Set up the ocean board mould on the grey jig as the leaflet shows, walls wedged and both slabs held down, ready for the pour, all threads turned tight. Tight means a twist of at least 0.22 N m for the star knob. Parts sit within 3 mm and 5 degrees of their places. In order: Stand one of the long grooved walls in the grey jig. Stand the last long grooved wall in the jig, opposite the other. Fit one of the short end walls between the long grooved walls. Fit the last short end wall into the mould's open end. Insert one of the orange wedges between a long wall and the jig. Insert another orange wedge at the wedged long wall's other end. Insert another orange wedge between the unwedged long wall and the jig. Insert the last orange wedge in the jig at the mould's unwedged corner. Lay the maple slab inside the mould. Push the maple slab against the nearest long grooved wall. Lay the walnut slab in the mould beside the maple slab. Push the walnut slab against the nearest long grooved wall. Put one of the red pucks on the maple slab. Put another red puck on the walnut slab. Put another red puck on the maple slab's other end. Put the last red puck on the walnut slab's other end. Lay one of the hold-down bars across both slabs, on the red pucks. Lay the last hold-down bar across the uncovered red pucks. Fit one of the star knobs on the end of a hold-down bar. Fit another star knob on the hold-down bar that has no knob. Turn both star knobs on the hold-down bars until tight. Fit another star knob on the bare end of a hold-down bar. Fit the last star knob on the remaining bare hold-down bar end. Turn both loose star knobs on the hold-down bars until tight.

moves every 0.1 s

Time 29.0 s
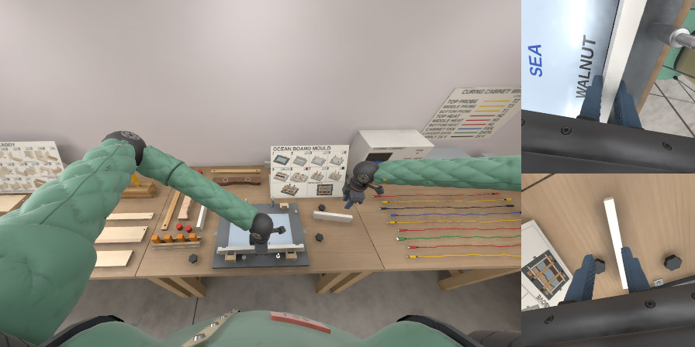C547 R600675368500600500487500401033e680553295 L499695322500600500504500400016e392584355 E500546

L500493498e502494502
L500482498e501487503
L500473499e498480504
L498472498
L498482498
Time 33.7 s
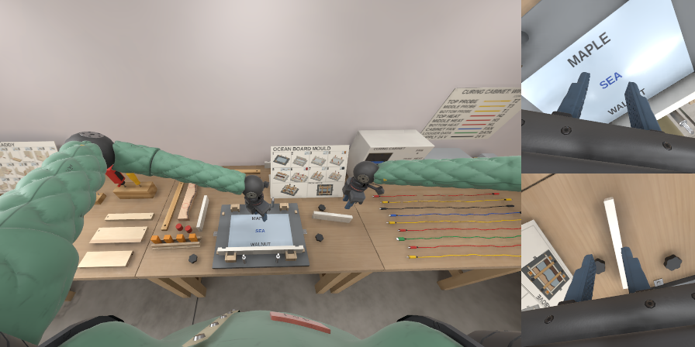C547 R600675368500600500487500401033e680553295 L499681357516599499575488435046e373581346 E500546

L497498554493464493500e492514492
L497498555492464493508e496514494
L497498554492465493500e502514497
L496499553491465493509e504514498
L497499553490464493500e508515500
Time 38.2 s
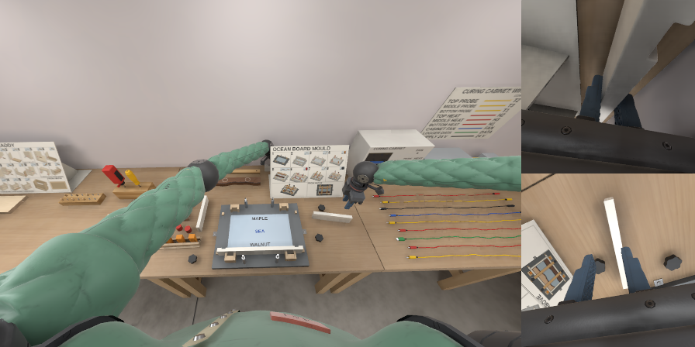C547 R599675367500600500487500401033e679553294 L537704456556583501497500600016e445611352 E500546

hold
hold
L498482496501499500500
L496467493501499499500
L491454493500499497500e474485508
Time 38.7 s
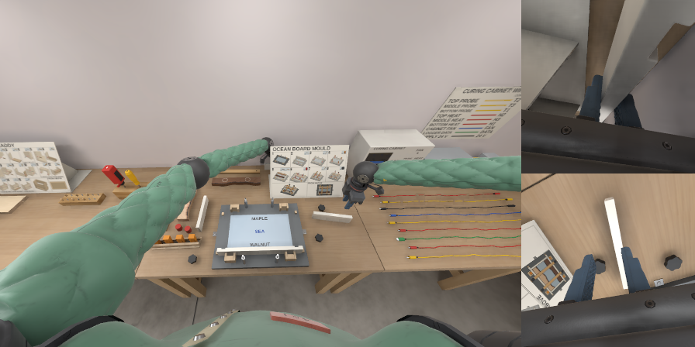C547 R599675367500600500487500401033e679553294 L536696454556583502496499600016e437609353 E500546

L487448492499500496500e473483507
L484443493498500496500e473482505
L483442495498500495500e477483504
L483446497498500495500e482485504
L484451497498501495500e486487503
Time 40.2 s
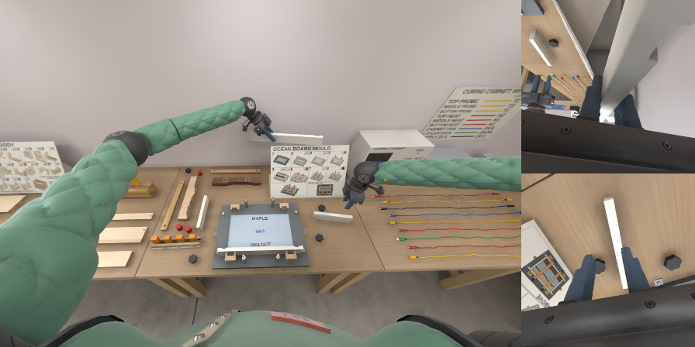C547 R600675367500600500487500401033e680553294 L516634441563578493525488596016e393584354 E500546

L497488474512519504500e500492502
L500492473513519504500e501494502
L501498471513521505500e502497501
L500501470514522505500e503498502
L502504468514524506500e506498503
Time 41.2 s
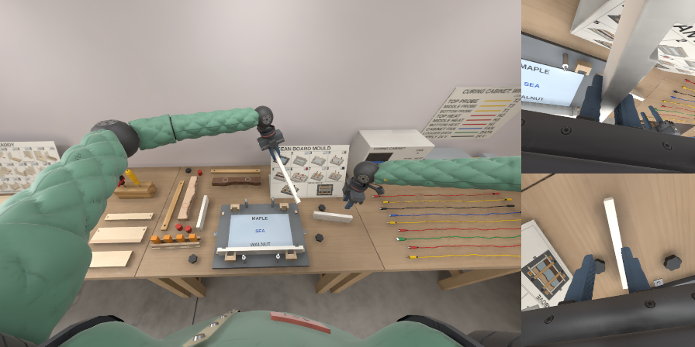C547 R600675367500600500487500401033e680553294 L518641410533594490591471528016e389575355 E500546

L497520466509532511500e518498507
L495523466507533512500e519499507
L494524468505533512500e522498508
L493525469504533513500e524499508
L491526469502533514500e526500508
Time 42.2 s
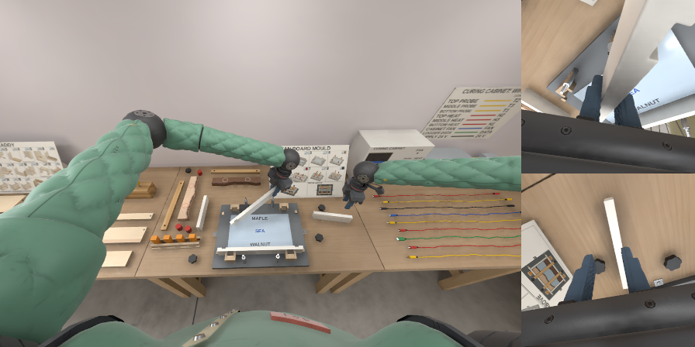C547 R600675367500600500487500401033e679553294 L512671377471596495552511415016e409571362 E500546

L495531475491531517500
L496531482490529517500
L496531491488527516500e551513503
L497529498489523514500
L498516501493513509500
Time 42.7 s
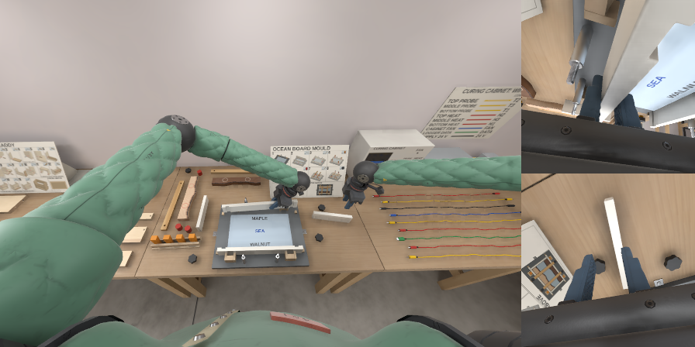C547 R599675367500600500487500401033e679553294 L510687371445583499504501400016e430576364 E500546

L498505499
hold
hold
hold
hold
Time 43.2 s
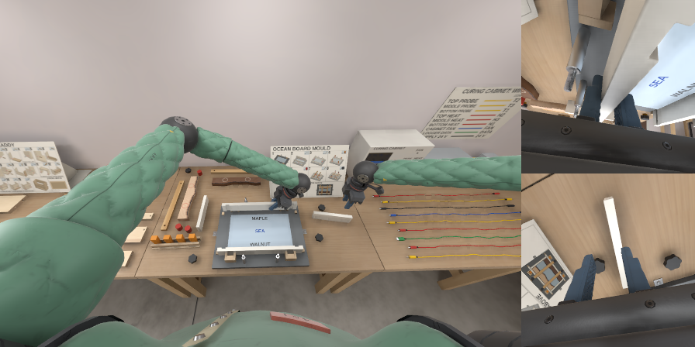C547 R599675367500600500487500401033e679553295 L510688371444583498503500400016e432577364 E500546

L501498499
hold
L500498499
hold
hold
L497500499
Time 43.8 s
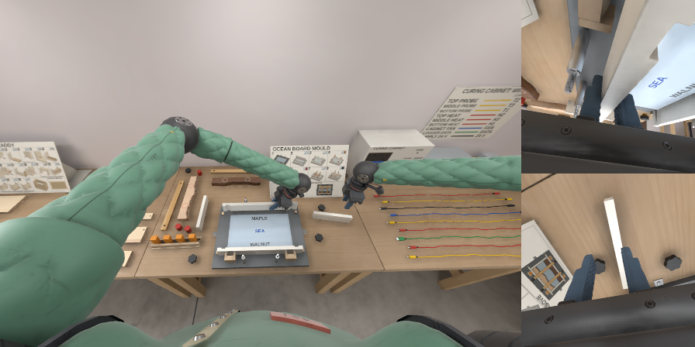C547 R599675367500600500487500401033e679553295 L510688371444583498503500400016e432577364 E500546

L496504499
L497508499
L499510499
L499512499
L499512499
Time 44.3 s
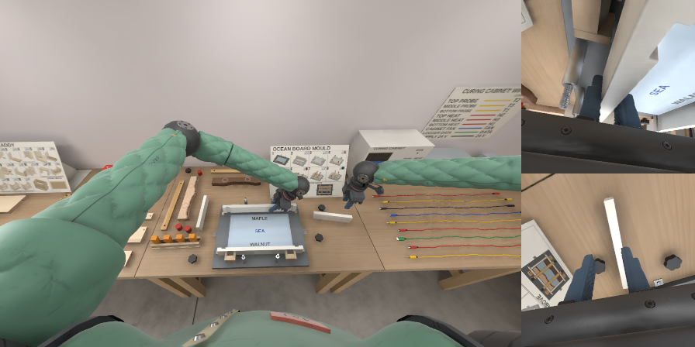C547 R599675367500600500487500401033e679553295 L510692371444583498503500400016e433581363 E500546

L499506499
hold
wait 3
L499498499
hold
L498498499
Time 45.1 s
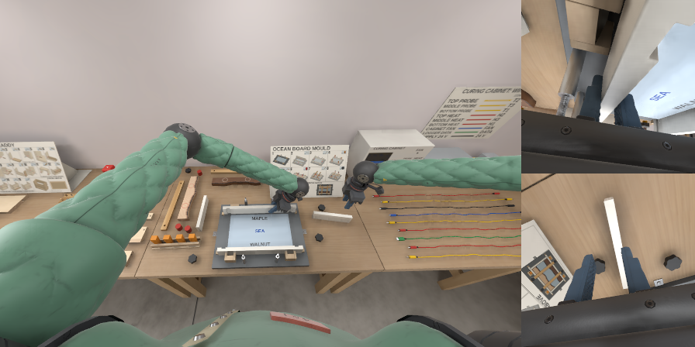C547 R599675367500600500487500401033e679553295 L510695372444583498503500400016e433582363 E500546

hold
hold
hold
L499502499
L500506499
L499508499
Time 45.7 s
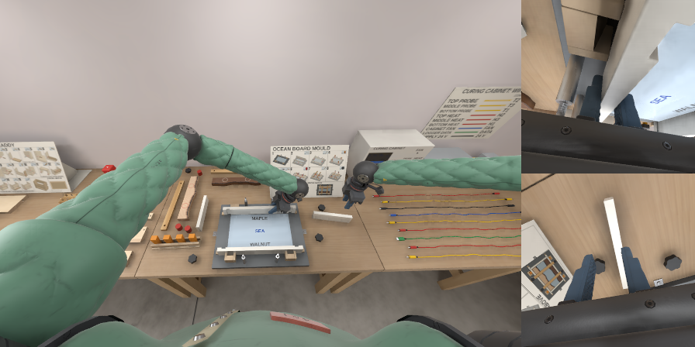C547 R599675367500600500487500401033e679553295 L510697372444583498503500400016e433583362 E500546

L499507499
L499504499
hold
hold
L500500500
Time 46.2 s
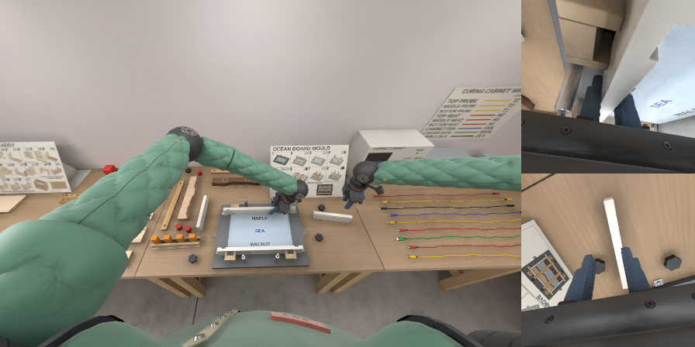C547 R599675368500600500487500401033e679553295 L510699372443582498503500400016e434585362 E500546

L501499501
hold
L500500501501500500515
hold
hold
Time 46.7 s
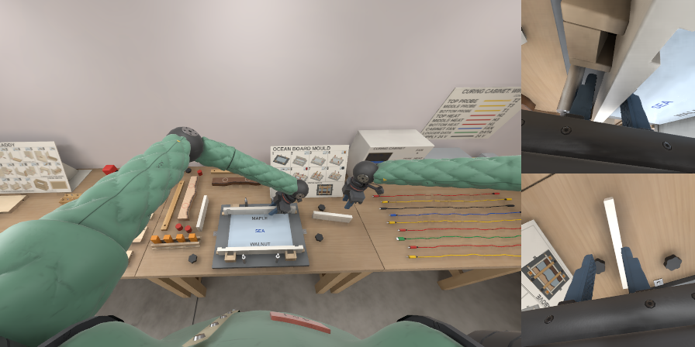C547 R599675368500600500487500401033e679553295 L510699373443582498503500400030e435585362 E500546

L500499499
hold
hold
L499484499e503491502
R497499499 L499470499e499482504
R487504498e494512511 L498466499e496481504
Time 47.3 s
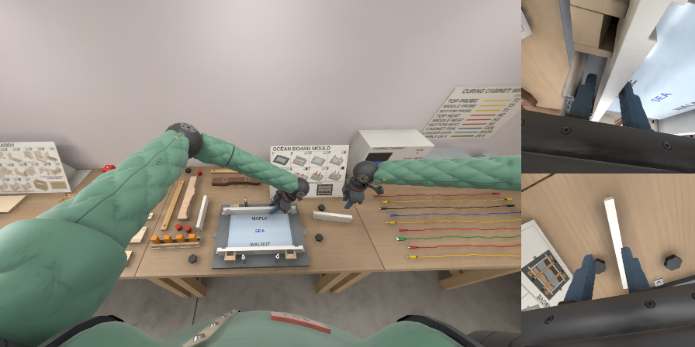C547 R599675368500600500487500401033e679553295 L510694372443582499503501400030e434581363 E500546

R474511498e489519520 L495471498501499499500e495485503
R462518498e481519533 L488478495502497498500e487490501
R455521499e474516541 L478483494504493497500e477492500
R458520499 L461490492507488495500
R467515498 L448493490510483493500
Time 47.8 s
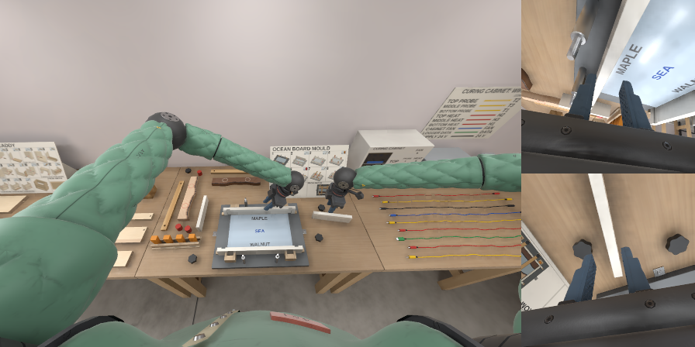C547 R581685367500600500487500401033e669561309 L501684370447585499513507401031e420573363 E500546

R482506498 L441496488511481492500
L438497488511479491500e430496483
R500498497 L439496490511479491500
L439495493510478492500
L440494494508478492500
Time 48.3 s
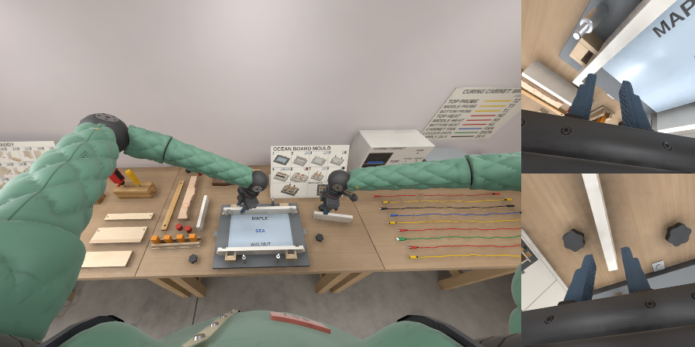C547 R578686367500600500487500401033e669562311 L474682366460592500546520414031e382570352 E500546

L438494495508478491503e429497461
L436494495508477491500e430494456
L437494494507477491500e435496452
L439494492506477491500e438496448
L439494492505477491500e440496443
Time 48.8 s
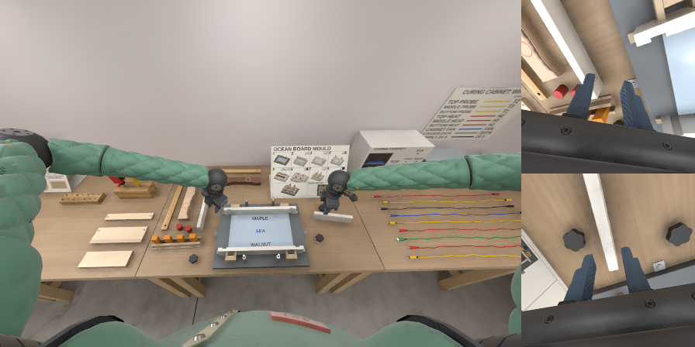C547 R578687367500600500487500401033e669563311 L439679362477597500582519447034e345567327 E500546

L439493492505477491500e446494441
R500499499 L439494492504477491500e451494439
L439494493503476491500e456493438
L440494493502477491500e463496439
L448493494501480492500e473494450
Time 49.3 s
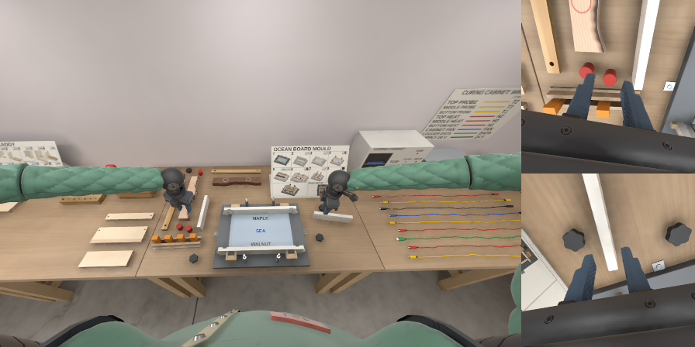C547 R579687368500600500487500401033e670563312 L408676359494600500599506487034e319564293 E500546

L457495495501483494500
L477496498501490497500
L493498498500497499500
hold
hold
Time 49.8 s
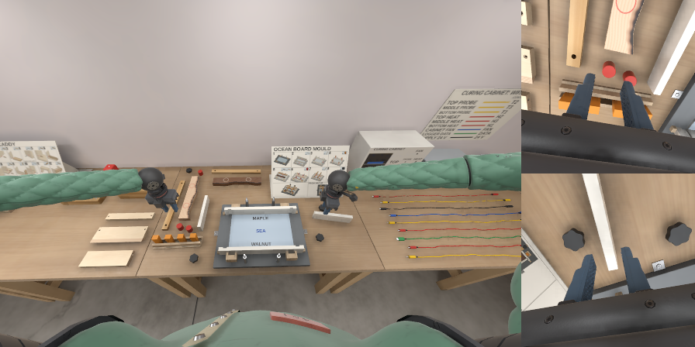C547 R579687368500600500487500401033e670563313 L396675358500600500600500503034e314562281 E500546

hold
hold
R501498497 L501498498
R501498497 L502498498
hold
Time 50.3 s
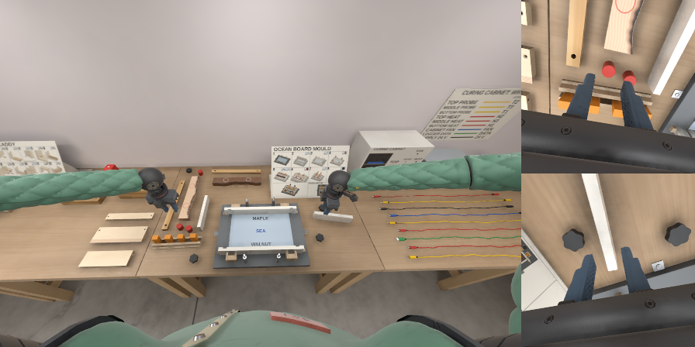C547 R579687367500600500487500401033e670563312 L396675358500600500600500503034e314562281 E500546

R501499499
hold
hold
R501509500500501500500
R501519500
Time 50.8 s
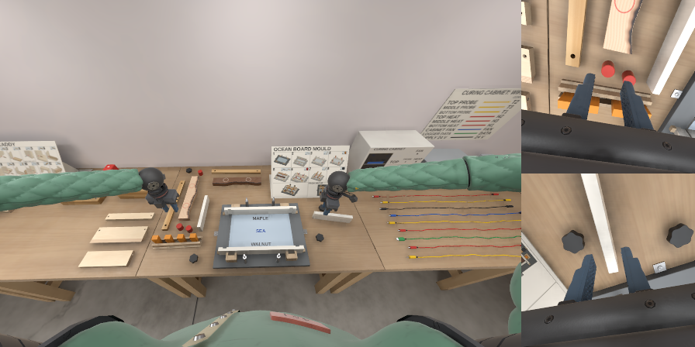C547 R579688368500600500487500401033e670564312 L396675358500600500600500503034e314562281 E500546

R501524500
R502523499e489512512
R502521499e490511511
R501518499e491509510
R500511499e493509507
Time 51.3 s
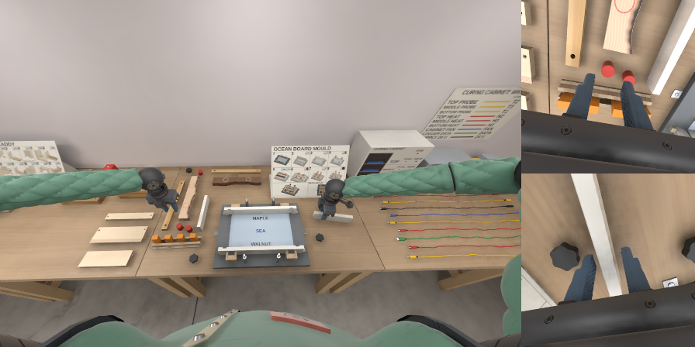C547 R579700368500600500487500401033e666569316 L396675358500600500600500503034e314562281 E500546

Re495505505
hold
R501498498501500500467
hold
R501499499500500500500
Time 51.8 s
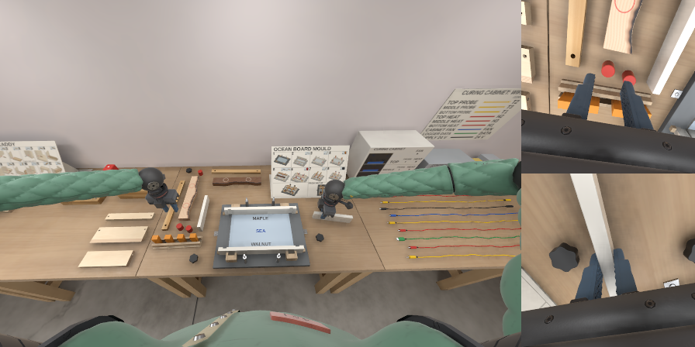C547 R579701368500600501487501401015e666570316 L396675358500600500600500503034e314562281 E500546

hold
hold
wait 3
R501500500
hold
hold
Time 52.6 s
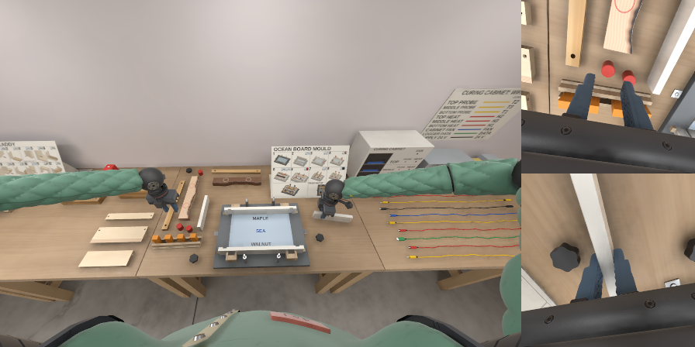C547 R579701368500600500487500401015e666570316 L396675358500600500600500503034e314562281 E500546

hold
R496486498500505500500
R489472497500512500500
R479465495500522500500e497491506
R469467493500531500500
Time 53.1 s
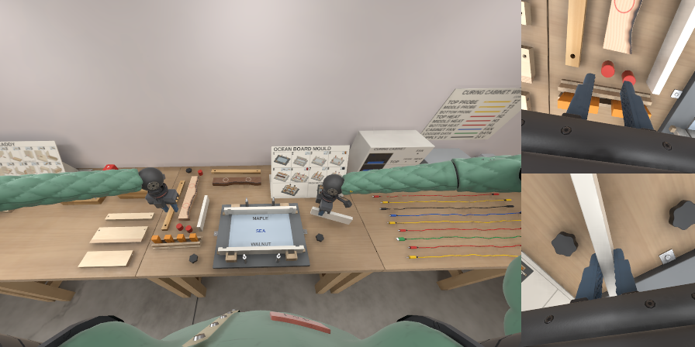C547 R573691367500600500464500407015e667567315 L396675358500600500600500503034e313562281 E500546

R464470493500536500500
R463473493500537500500
R464478493500537500500e484506518
R463481493500537500500e481506521
R463488493500538500500e478511522
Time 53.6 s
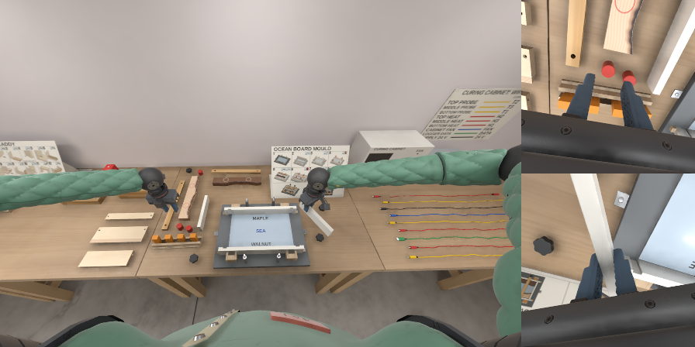C547 R553679364500600501413500450015e661569322 L396675358500600500600500503034e314562281 E500546

R463495492500537500500e477515522
R465503493500534500500e475521521
R470508495500529500500e476521519
R482507496500518500500
R494501498
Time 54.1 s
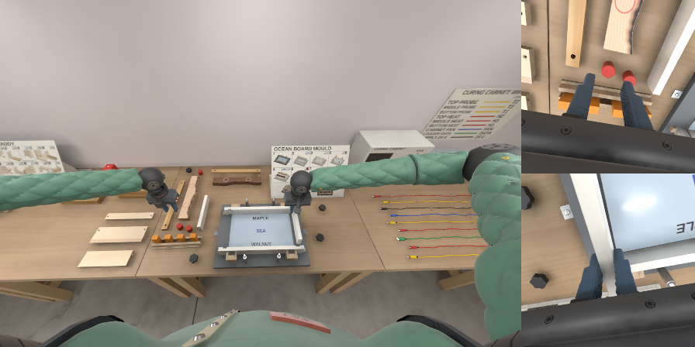C547 R539681361501600501400501497015e652577330 L397675358500600500600500503034e314562280 E500546

hold
hold
hold
hold
R501501498499501500500
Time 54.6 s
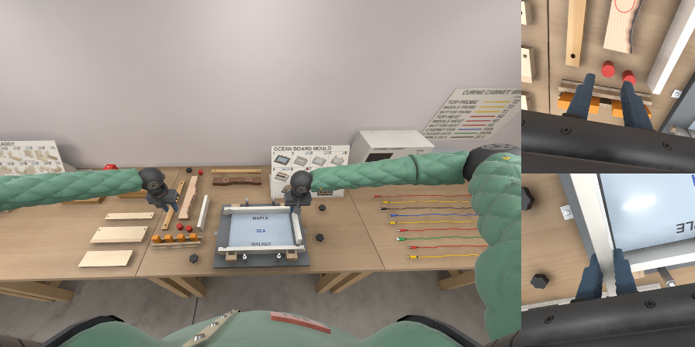C547 R539681361500600501400500497015e651577330 L397675358500600500600500503034e314562281 E500546

R501504498
R501506498
R501507498
R501508498
R501507499
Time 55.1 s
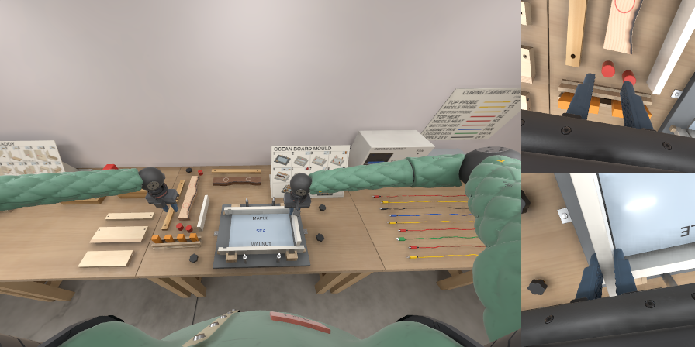C547 R539685361500600500400500498015e651579330 L397675358500600500600500503034e314562280 E500546

R501504499
hold
hold
hold
R501509499
R501520499
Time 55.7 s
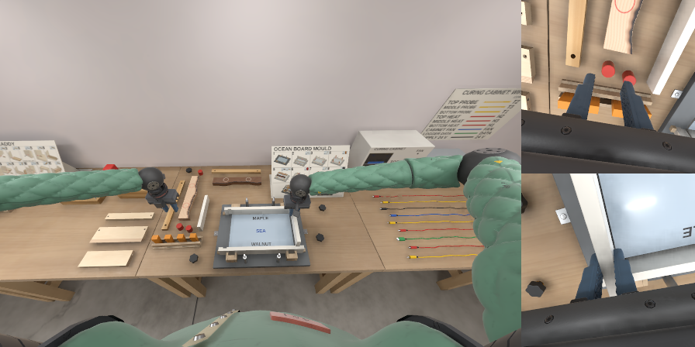C547 R539688361500600500400500498015e650581330 L397675358500600500600500503034e314562281 E500546

R501525498e491513504
R501522499e491511504
R501513499e493507504
hold
R501501499
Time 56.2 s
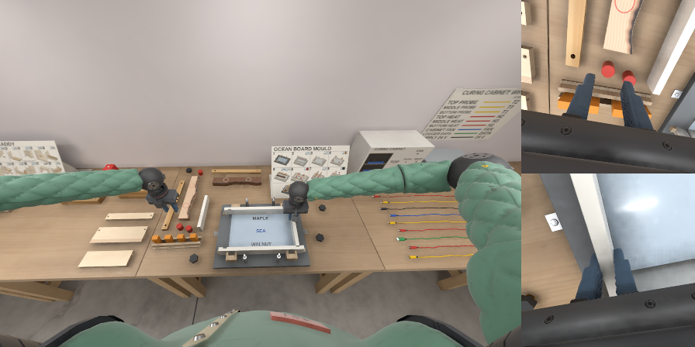C547 R539697361500600500400500497015e648585331 L397675358500600500600500503034e314562281 E500546

hold
R501501499501500501515
hold
hold
R501501499
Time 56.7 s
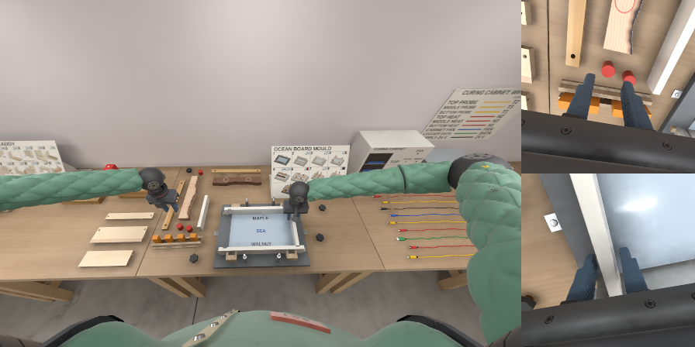C547 R539697361500600500400500497030e648585331 L397675358500600500600500503034e314562281 E500546

hold
R501498499500500500500
hold
R501499499
hold
R501497499 L504499499
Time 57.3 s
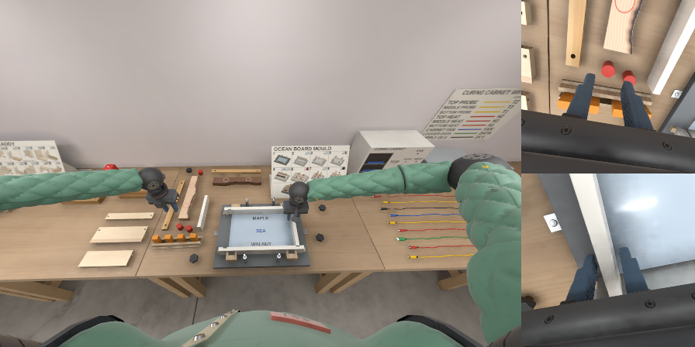C547 R539697361500600500400500497030e648586331 L397675358500600500600500503034e314562281 E500546

R501488499 L517505499
R501478499 L532512500
R504474498500498500500 L547518501e523513546
R508474496500496500500 L554521501e529518551
R518478493500491500500 L549519500e527517544
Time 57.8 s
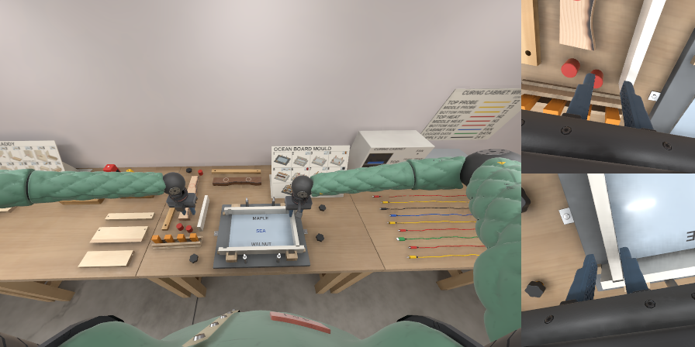C547 R541686360500600500400500493030e652580329 L417684359500600500600500502034e322568296 E500546

R529481489500485500507 L538515498e523515534
R539484484500478500500 L522507498
R547487482500474500514e532477470
R553489481500472500500e532477465 L501498498
R554491482500471500507e532479461
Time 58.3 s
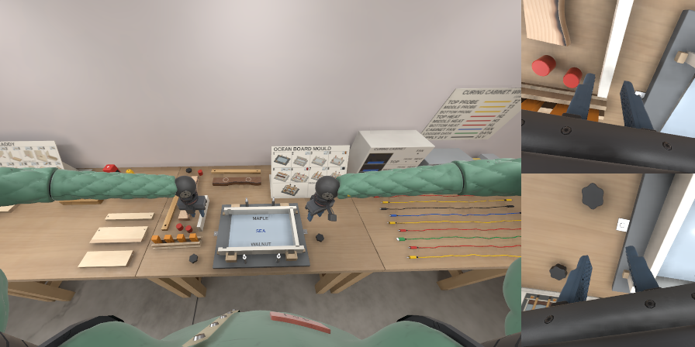C547 R564680352500600501412500452051e668569314 L424687358500600500600500503034e327571304 E500546

R557492482500470500500
R558493482500470499500
R559493481500469499500
R557492481500469500500e525486448
R551493482499473500500e519488455
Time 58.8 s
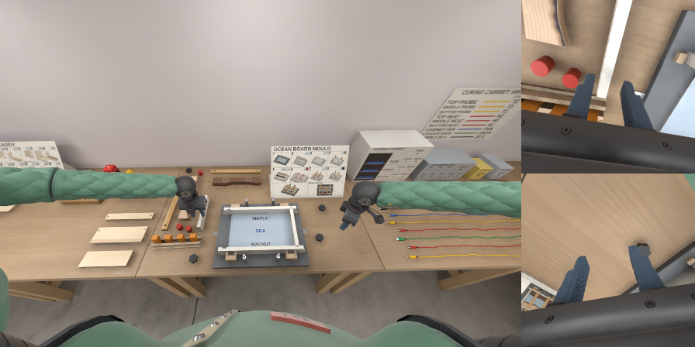C547 R594676343499600501451500413051e685561285 L424687359500600500600500503034e327571305 E500546

R540494486500478499500
R522496492500487499500
R507498497
hold
hold
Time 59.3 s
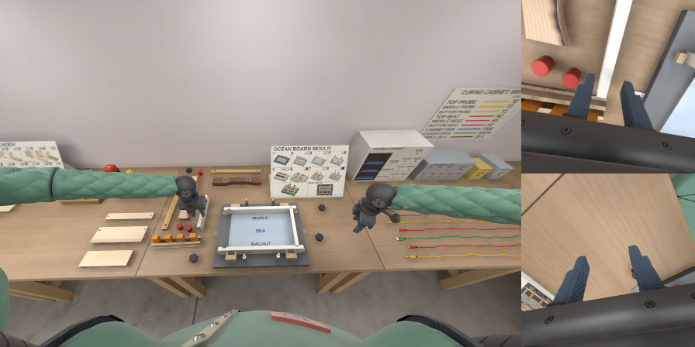C547 R602675341500600500465500406051e689558274 L424687359500600500600500503034e327571305 E500546

R499498499500500500500
hold
L499498498
L498498498
L498499499
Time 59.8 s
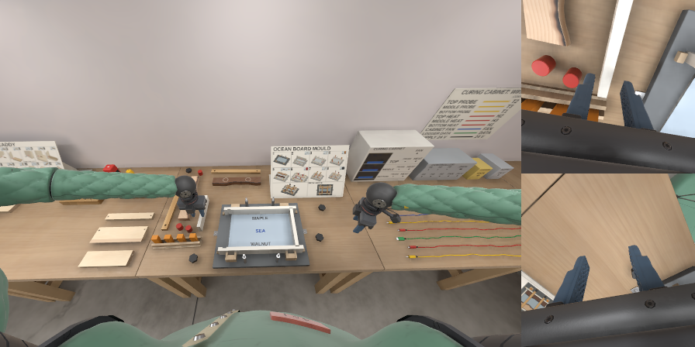C547 R602675341500600500465500406051e689558273 L424687359500600500600500503034e326571305 E500546

R499499499
hold
hold
L500514499
L500529499
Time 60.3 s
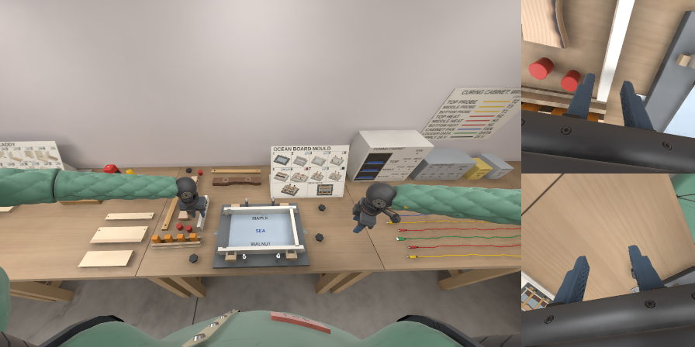C547 R602675341500600500465500406051e689558273 L424691359500600500600500503034e327572305 E500546

L499534498
L499530499e511514511
L500518499
hold
hold
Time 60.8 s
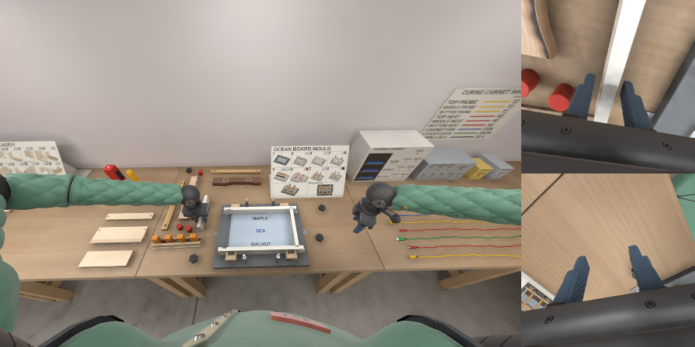C547 R602675341500600500465500406051e689558273 L424702359500600500600500503034e330578308 E500546

L499498498500500500466
hold
hold
hold
hold
hold
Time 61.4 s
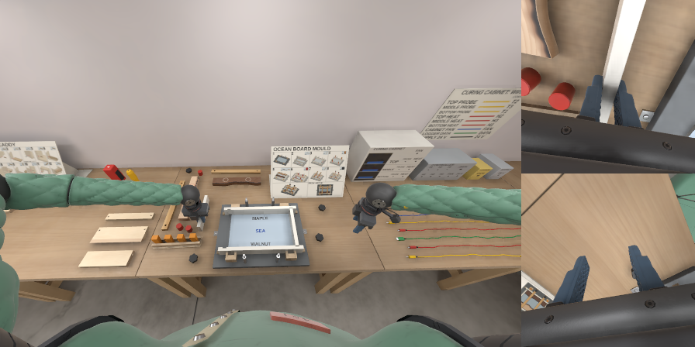C547 R602675341500600500465500406051e689558273 L423702359500600500600500503015e330578308 E500546

hold
hold
L500500500
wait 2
L499500499
hold
L500498499
L503486497
L509472494501500500500
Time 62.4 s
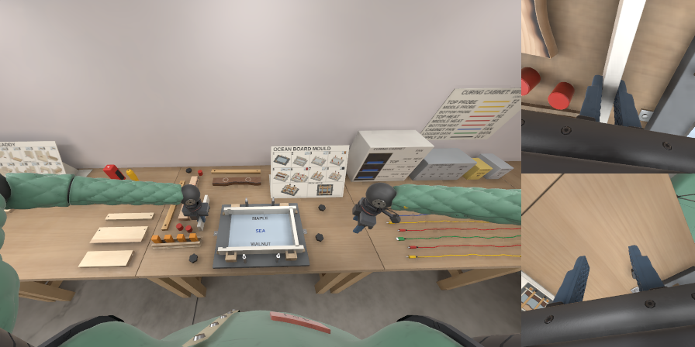C547 R602675341500600500465500406051e689558273 L424700359500600500600500503015e330578308 E500546

L521464487
L533464478502500500500e506493511
L540468471e511497516
L542474467e514501519
L544481465e519507523
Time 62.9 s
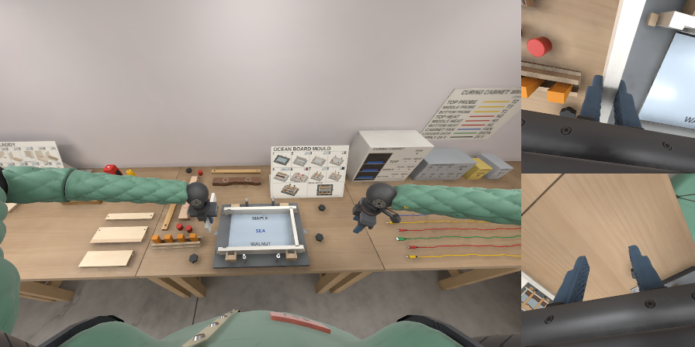C547 R602675341500600500465500406051e689558273 L439684350499600502600500503015e333575312 E500546

L543488465e523512525
L538496468499500499500e524515523
L531502473498500499500e522515520
L518503482
hold
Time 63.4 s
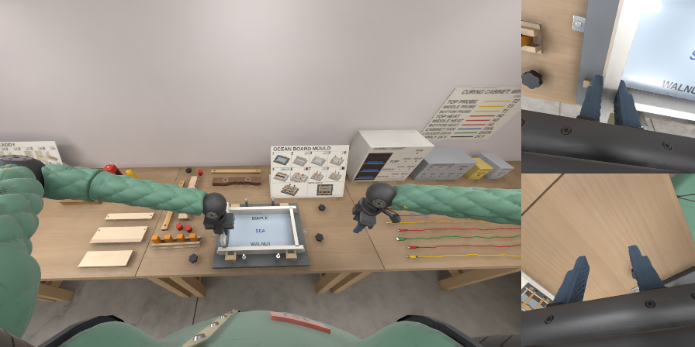C547 R602675341500600500465500406051e689558273 L459681334500600500600500503015e342581322 E500546

L499499498
hold
hold
L499501499
L499504499
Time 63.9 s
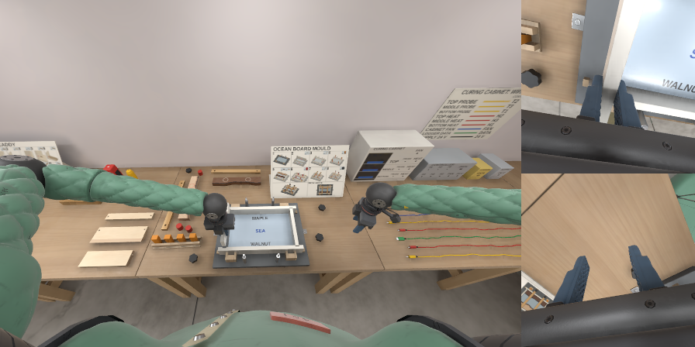C547 R602675341500600500465500406051e689558273 L459682333500600500600500503015e342582322 E500546

L499507499
L499507499
L499507499
L499507499
hold
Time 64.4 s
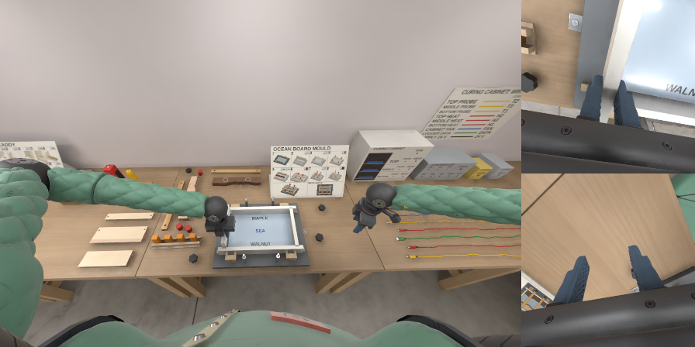C547 R602675341500600500465500406051e689558273 L459686333500600500600500503015e343584322 E500546

L499501499
hold
hold
L499509499
L499520499e507509504
L499525499e508511504
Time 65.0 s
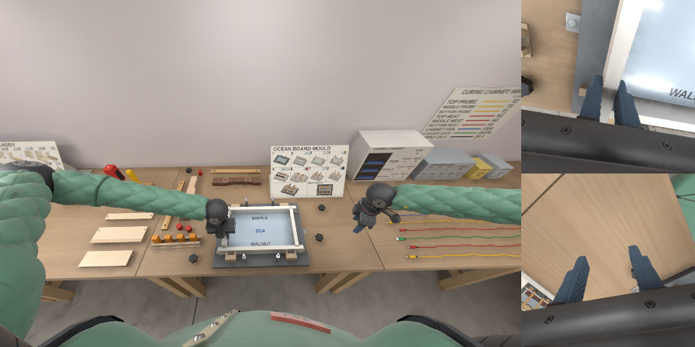C547 R602675341500600500465500406051e689558273 L459691333500600500600500503015e344587322 E500546

L499522499e507511503
L499514499
hold
hold
hold
